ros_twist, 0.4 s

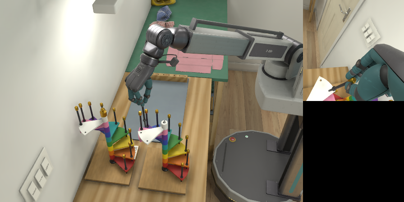R 563 640 1258, -7 1 -100, 57 82 -3, 4, tips 15 38 122, 23 55 121, 6 58 123, -8 29 64, -17 31 56. Base. Camera 290 1380 1966, 23 -71 -67, -96 -27 -4

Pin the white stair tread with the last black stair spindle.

twist: {linear: {x: 0.008, y: 0.018, z: -0.033}, angular: {x: -0.06, y: -0.08, z: -0.01}}
gripper: {position: 0.000}
thumb: {thumb_x: 0.000, thumb_y: 0.000, thumb_z: 0.000}
index: {index_x: 0.000, index_y: 0.000, index_z: 0.000}
middle: {middle_x: 0.000, middle_y: 0.000, middle_z: 0.000}
ring: {ring_x: 0.000, ring_y: 0.000, ring_z: 0.000}
little: {little_x: 0.000, little_y: 0.000, little_z: 0.000}
cmd_vel: {linear: {x: 0.000, y: 0.000}, angular: {z: 0.000}}
